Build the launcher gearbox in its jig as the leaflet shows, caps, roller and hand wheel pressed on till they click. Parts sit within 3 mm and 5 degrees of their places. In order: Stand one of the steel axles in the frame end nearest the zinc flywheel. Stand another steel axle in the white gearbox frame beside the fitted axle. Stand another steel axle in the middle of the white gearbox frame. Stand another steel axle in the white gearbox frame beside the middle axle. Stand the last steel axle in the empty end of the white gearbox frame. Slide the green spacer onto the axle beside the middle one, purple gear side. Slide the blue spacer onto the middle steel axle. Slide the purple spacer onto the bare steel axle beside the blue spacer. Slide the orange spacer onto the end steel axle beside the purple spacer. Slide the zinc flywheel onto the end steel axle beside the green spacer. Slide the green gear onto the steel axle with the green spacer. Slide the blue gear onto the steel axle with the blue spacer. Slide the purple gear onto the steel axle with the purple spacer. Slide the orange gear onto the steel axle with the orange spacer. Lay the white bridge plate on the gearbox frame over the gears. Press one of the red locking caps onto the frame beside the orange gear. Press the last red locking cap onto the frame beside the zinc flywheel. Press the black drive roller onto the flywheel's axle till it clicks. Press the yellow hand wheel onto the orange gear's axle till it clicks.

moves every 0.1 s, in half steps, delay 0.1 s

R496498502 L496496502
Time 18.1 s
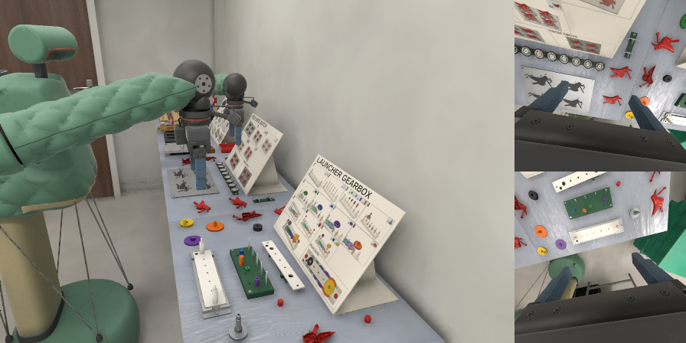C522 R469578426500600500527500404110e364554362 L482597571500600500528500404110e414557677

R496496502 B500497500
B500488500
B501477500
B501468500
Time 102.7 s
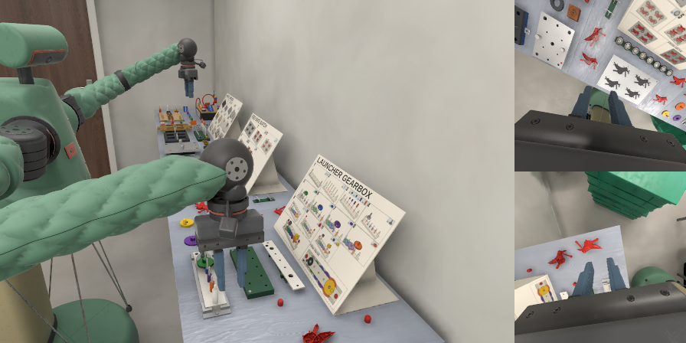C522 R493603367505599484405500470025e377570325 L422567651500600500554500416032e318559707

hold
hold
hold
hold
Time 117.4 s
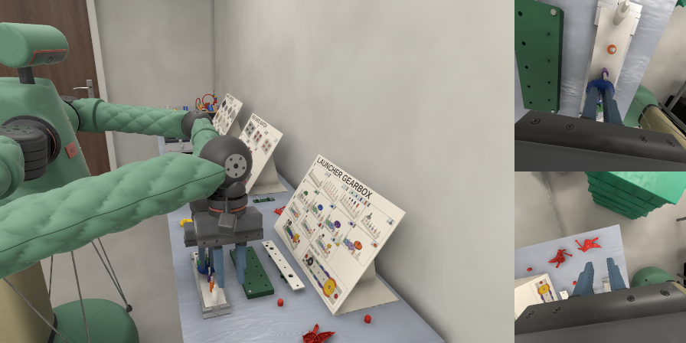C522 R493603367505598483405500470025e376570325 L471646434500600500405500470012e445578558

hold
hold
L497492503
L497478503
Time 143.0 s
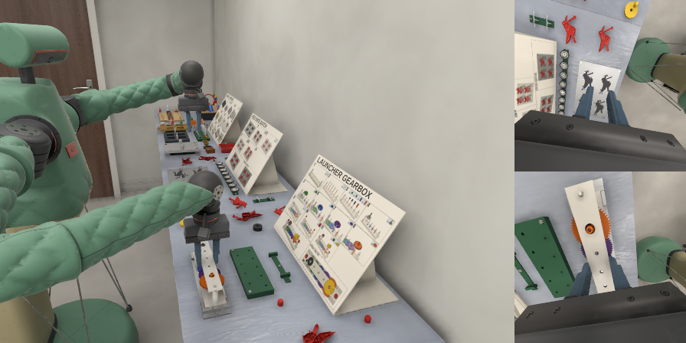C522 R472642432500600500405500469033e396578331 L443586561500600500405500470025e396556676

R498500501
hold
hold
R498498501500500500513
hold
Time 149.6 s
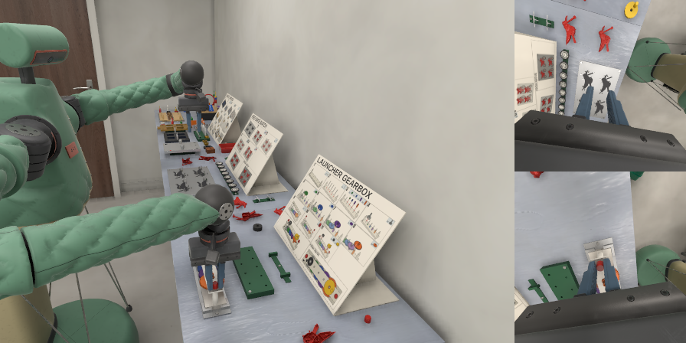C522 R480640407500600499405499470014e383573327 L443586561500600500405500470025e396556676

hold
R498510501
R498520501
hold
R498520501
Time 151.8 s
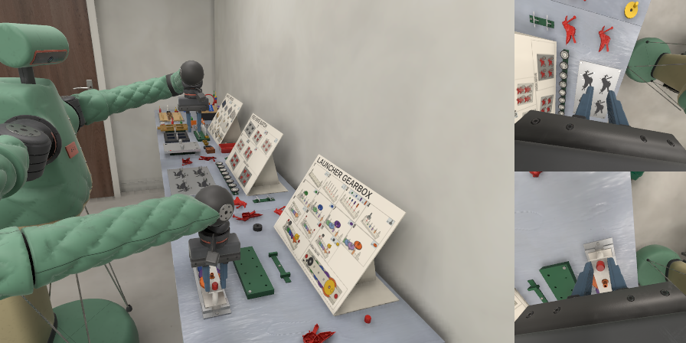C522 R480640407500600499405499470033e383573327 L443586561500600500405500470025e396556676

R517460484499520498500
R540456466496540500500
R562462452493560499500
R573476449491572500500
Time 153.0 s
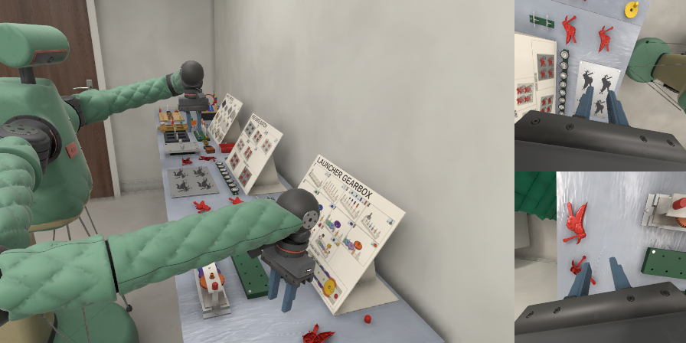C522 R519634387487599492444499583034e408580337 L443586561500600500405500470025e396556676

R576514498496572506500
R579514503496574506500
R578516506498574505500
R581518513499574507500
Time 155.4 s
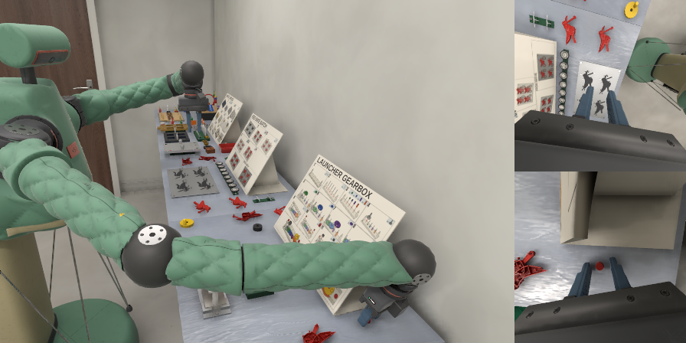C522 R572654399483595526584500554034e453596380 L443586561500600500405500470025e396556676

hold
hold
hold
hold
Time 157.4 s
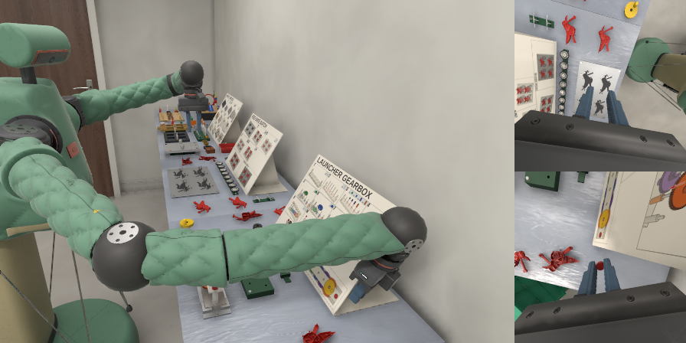C522 R560635397479595521572500570014e446589369 L443586561500600500405500470025e396556676

R393448496501440502500
R389458503501438502500
R384464507501432502500
R385472513501430502500
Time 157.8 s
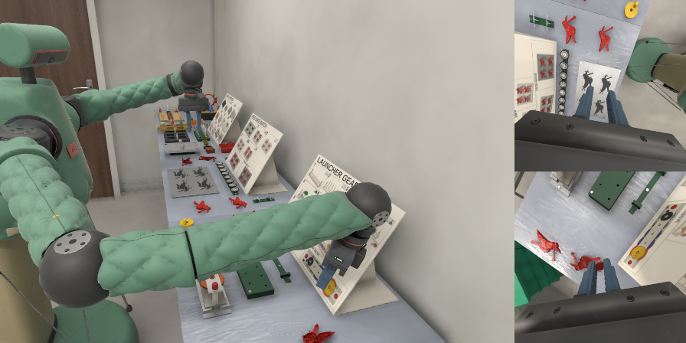C522 R538625396472595511536500593014e434585355 L443586561500600500405500470025e396556676

R386478520499428503500
R388484529499426503500
R389490536501424502500
R395494544501424502500
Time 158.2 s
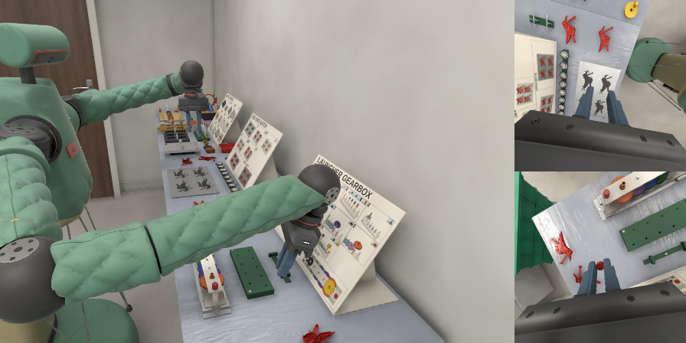C522 R515622400471595494485501599014e421582345 L443586561500600500405500470025e396556676

R397498549501424502500
R403500558499424503500e482494489
R408504564499424503500e487492491
R414506571501424502500e497496499
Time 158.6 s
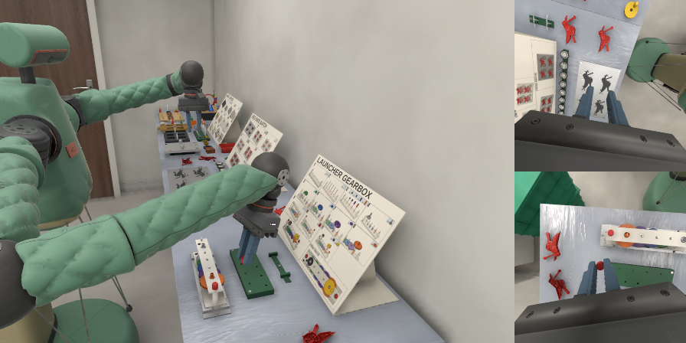C522 R495622410477595479436501577014e412580340 L443586561500600500405500470025e396556676

R419510577501426502500e506504504
R424510583501426502500e515508509
R432512586501430502500
R435516594501432502500
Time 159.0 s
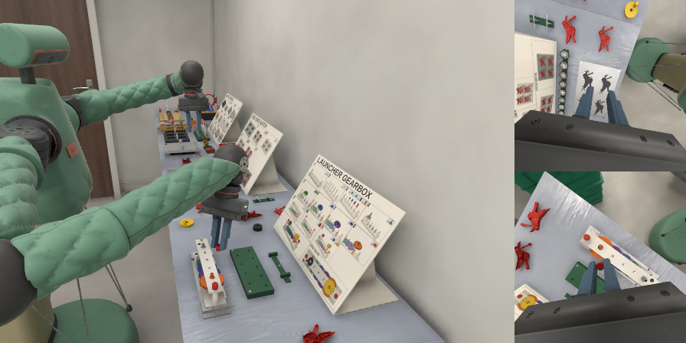C522 R479624426490595470406501534014e411580339 L443586561500600500405500470025e396556676

R441518597501434502500
R450518598500438500500
R457520597500442500500
R465520582500454500500
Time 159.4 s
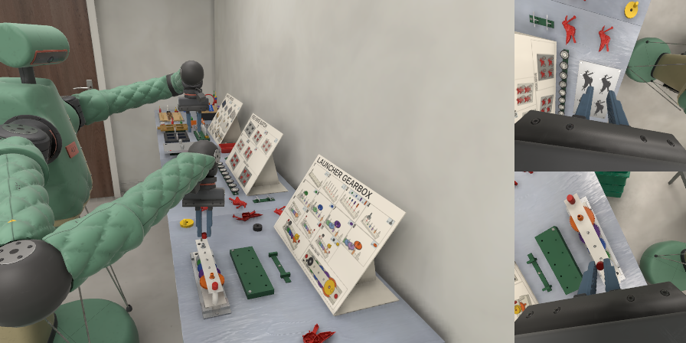C522 R468628445504595469401501488014e419583344 L443586561500600500405500470025e396556676

R478518558501470502500
R488510532501484502500
R495502513
hold
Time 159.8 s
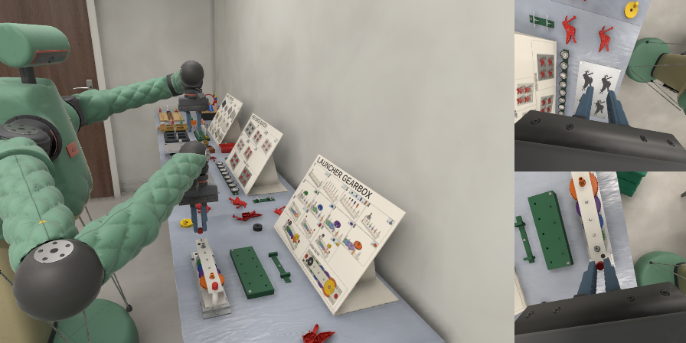C522 R464632456509595470405500469014e427587350 L443586561500600500405500470025e397556676

hold
hold
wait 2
R500498500
hold
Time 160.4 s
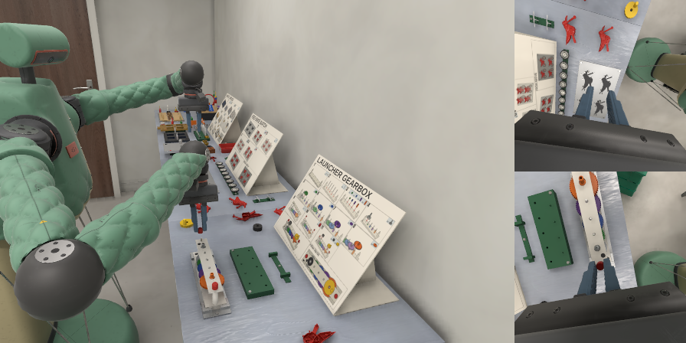C522 R464632456509595470405500469014e428587351 L443586561500600500405500470025e396556676

hold
hold
R497512503
R500526504
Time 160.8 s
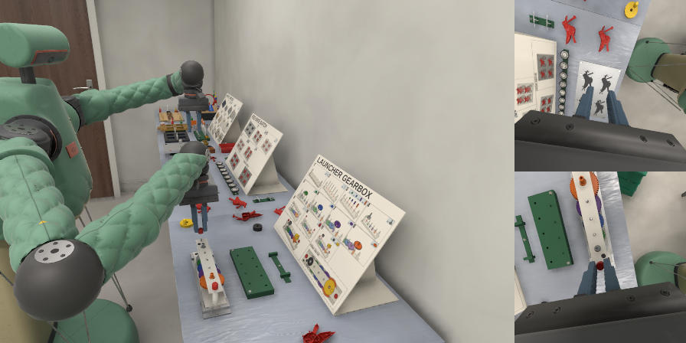C522 R464632456509595470405500470014e427587351 L443586561500600500405500470025e396556676

R500528504
R499520503
R496514502
R496510502
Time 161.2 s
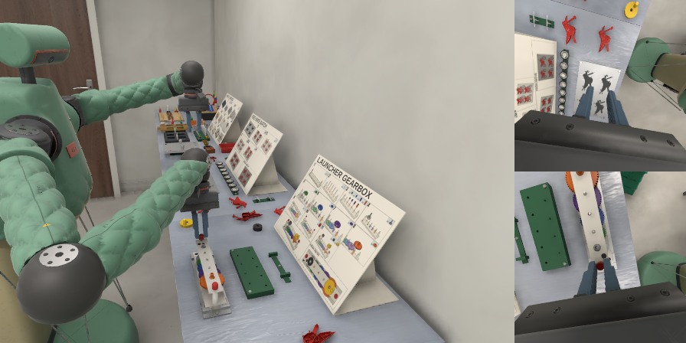C522 R465638456509595470405500470014e428589351 L443586561500600500405500470025e396556676

R498506501
R498500501
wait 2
R497510499
R499520498e503500501
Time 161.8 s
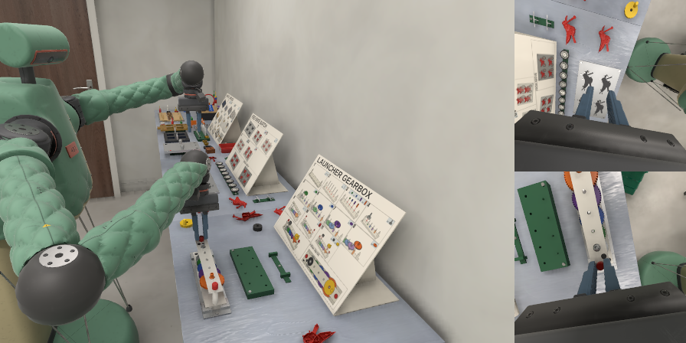C522 R465639456509595470405500470014e427590351 L443586561500600500405500470025e396556676

R499520498e503500501
R499520498500500500500e501508502
hold
hold
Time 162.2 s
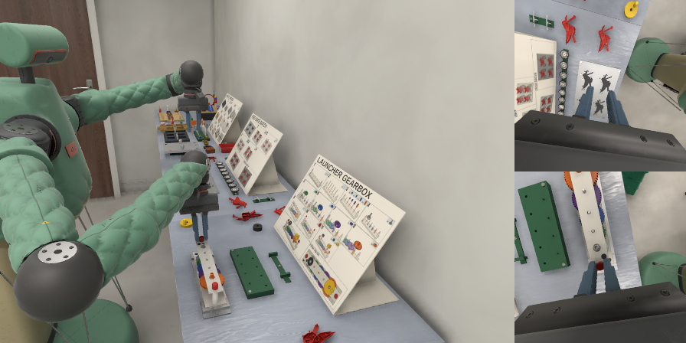C522 R465639456510595470405501470014e428589351 L442586562500600500405500470025e397556675

R497506499
R496494502
R496492502
hold
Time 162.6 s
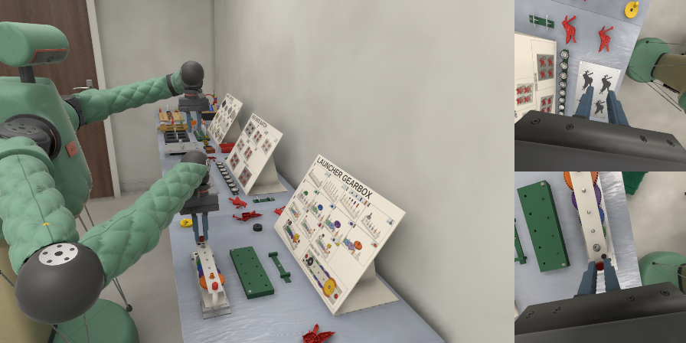C522 R465640456510595470405500470014e427589351 L443586561500600500405500470025e397556676

hold
hold
hold
R498498501
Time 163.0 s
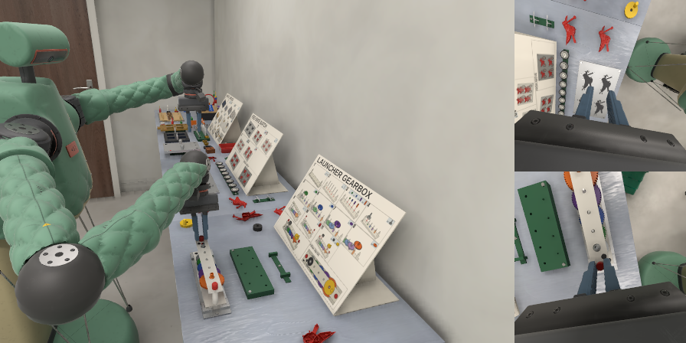C522 R465639456510595470405500470014e427589351 L443586561500600500405500470025e396555676

R498500501500500500513
hold
hold
hold
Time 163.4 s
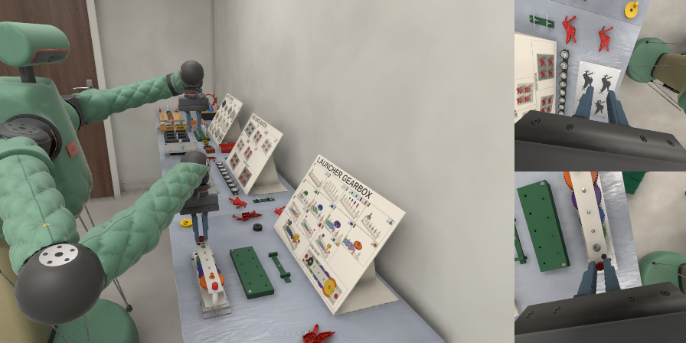C522 R465640456510595470405501470015e427589351 L443586561500600500405500470025e396555676

R499494503500500500524
R503478507
R511462515503500501500
R533458538508500503500
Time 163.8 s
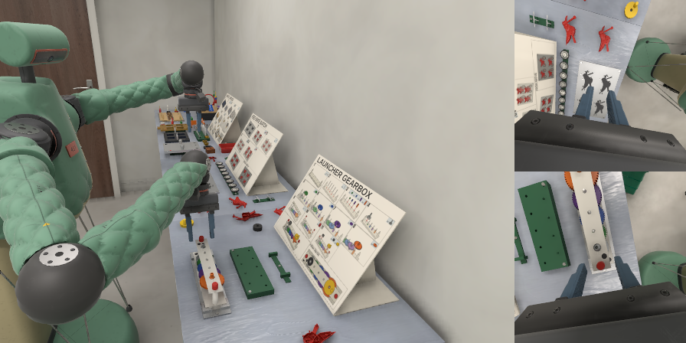C522 R465638456510595470405500470051e428589351 L443586561500600500405500470025e396555676

R554468559512500503500
R570488576515500504500
R574504580515500504500e564518563
R573518578515500504500
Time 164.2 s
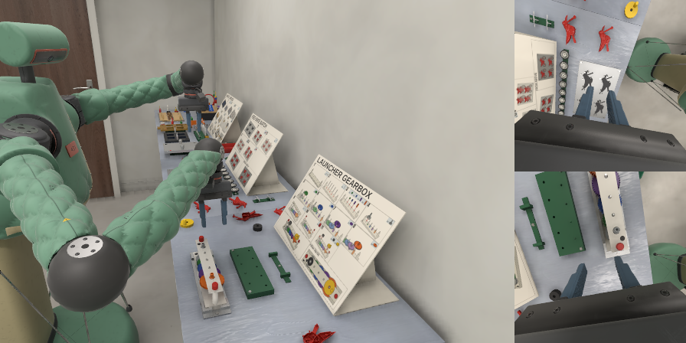C522 R475633467507597478405500470051e437590359 L443586562500600500405500470025e396555676

R574526580517500503500
R574534580517500503500
R573538577515500504500
R571542578515498504500
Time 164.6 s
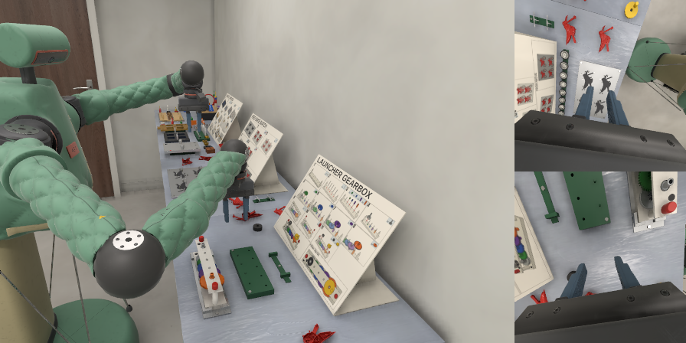C522 R491638483504599488405500470051e447595371 L443586561500600500405500470025e397556676

R566544571514500502500
R552544555512500501500
R535536537509500500500
R515520519
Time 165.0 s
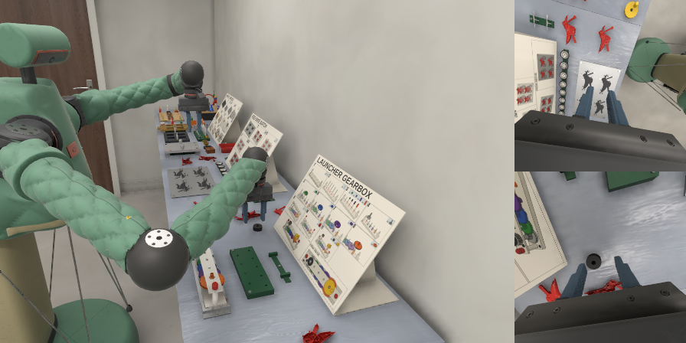C522 R504647497500600498405499470051e454601383 L443586562500600500405500470025e397555675

hold
hold
hold
R498504496
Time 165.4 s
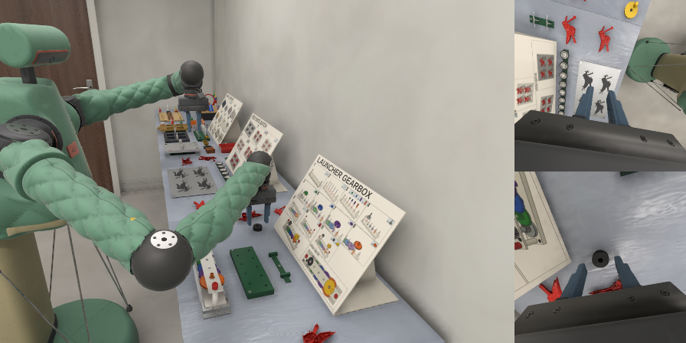C522 R506650500500600500405500469051e455603385 L443586561500600500405500470025e397555675

R497510493
R497516495
R497516499
R498514501
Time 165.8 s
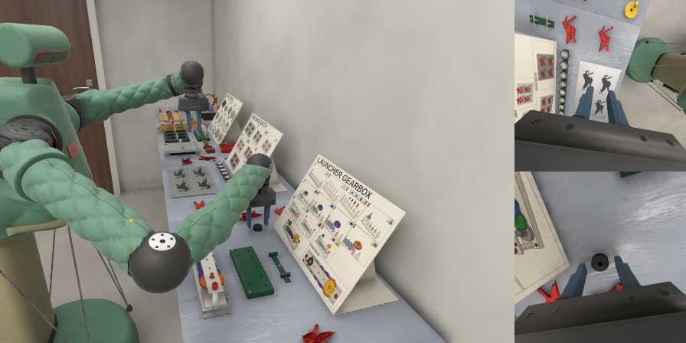C522 R506653499500600500405500469051e454604384 L443586561500600500405500470025e397555676

R498508501
hold
hold
R496498502500500500460
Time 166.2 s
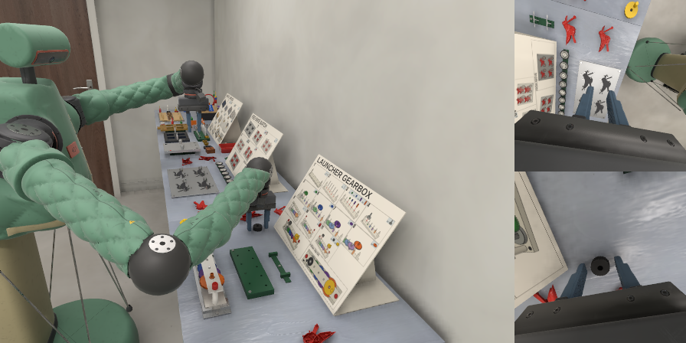C522 R506655499500600500405500469051e454605384 L443586561500600500405500470025e397555676

R496498502500500500460
R498496501500500500460
R498496501500500500460
R498496501500500500490
R498496501500500500490
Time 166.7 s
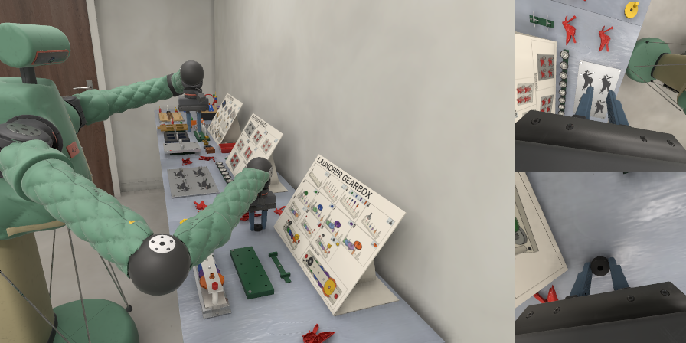C522 R506655499500600500405500469030e454605384 L443586561500600500405500470025e397555676

R498496501500500500490
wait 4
R491476495
R484454483e499476489
R466436460e484468465
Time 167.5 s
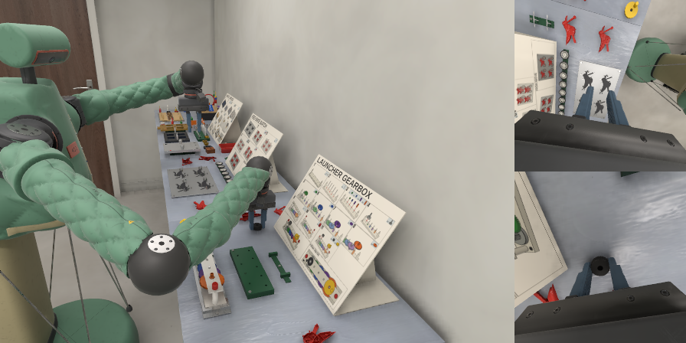C522 R506653498500600500405500469030e454605383 L443586561500600500405500470025e397555676

R448434440
R436442424
R431452417
R428462416498500501500
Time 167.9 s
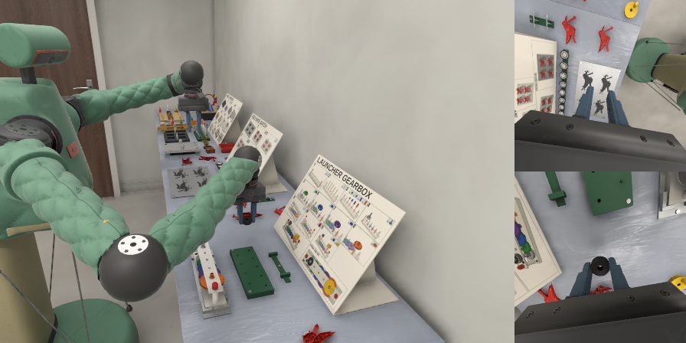C522 R495641485501600500405501469030e447597371 L443586561500600500405500470025e397555675

R428466414
R428472414
R426476411
R426484411
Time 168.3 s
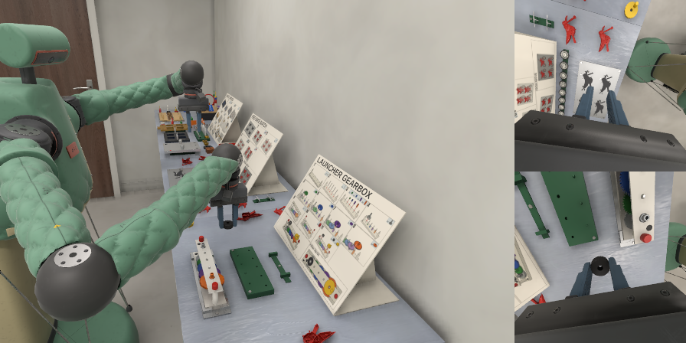C522 R481635467501600500405501469030e431591354 L443586561500600500405500470025e396556676

R429492414
R442502432
R459510455
R479510479
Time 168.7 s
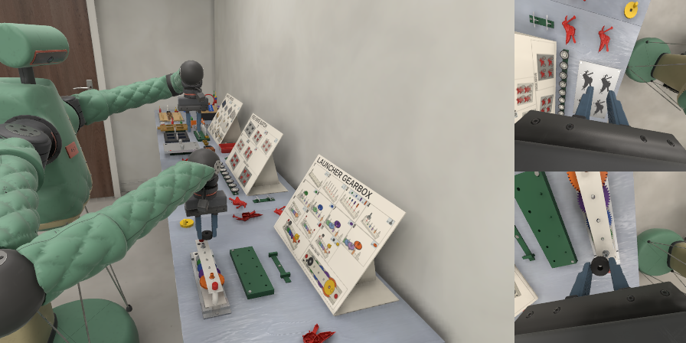C522 R468634451501600500405501469030e412584340 L443586561500600500405500470025e396556676

hold
R498498501
hold
hold
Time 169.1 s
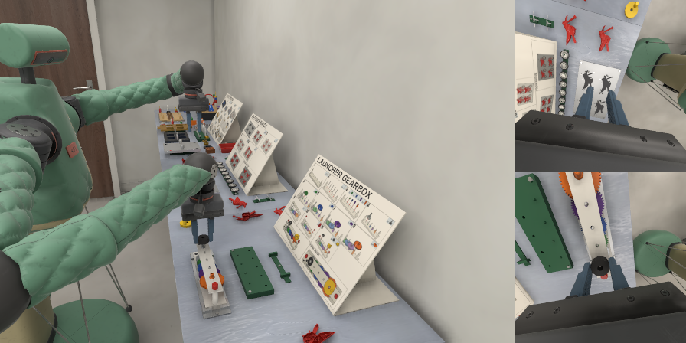C522 R467636449500600500405500469030e408583337 L443586562500600500405500470025e396556676

hold
R497500503
R497506503
R496510502
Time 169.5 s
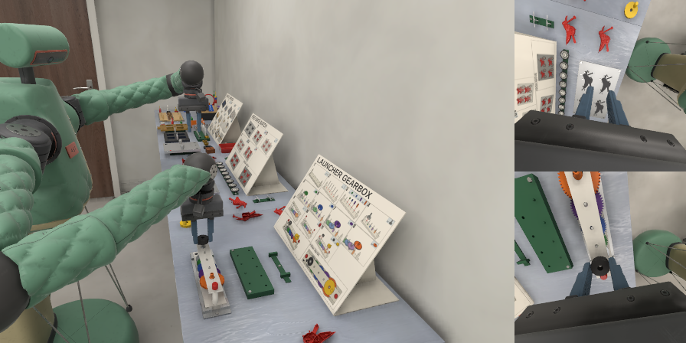C522 R467636449500600500405500469030e408583337 L443586561500600500405500470025e396556676

R498512501
R498512501
R498512501
R498506501
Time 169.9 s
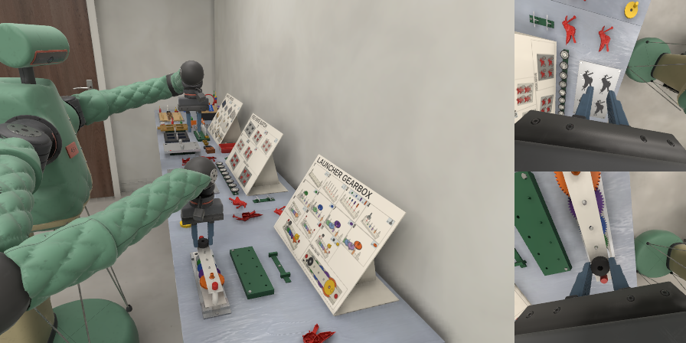C522 R467639449500600500405500469030e408584337 L443586561500600500405500470025e396556676

hold
hold
R498510501
R496520502
R496522502
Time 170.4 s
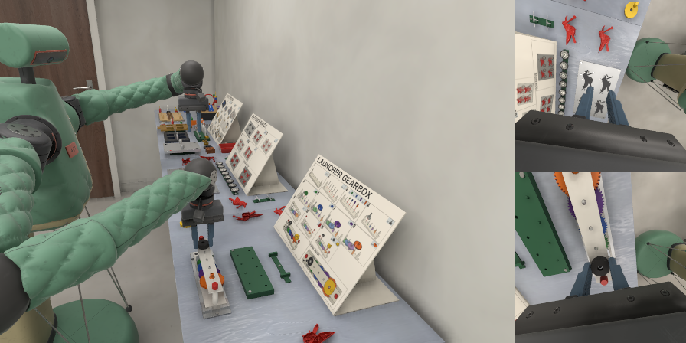C522 R467640449501600500405500469030e408584337 L443586561500600500405500470025e396556676

hold
hold
hold
R498504501
